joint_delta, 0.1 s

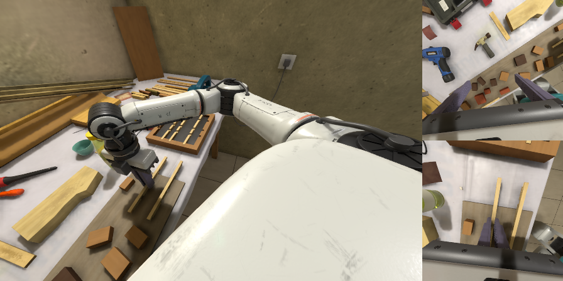R joints 79 27 -82 101 -99 95 137, 437 -83 24, 0 0 -100, -90 -44 0, 9. L joints 116 74 -84 120 113 -112 51, 330 330 226, 0 0 -100, 0 -100 0, 128. Torso joints 359. Base. Camera 125 -59 460, 48 -51 -71, -73 -68 0

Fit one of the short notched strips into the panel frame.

R509500507502510509502491 L500500500500500500500500
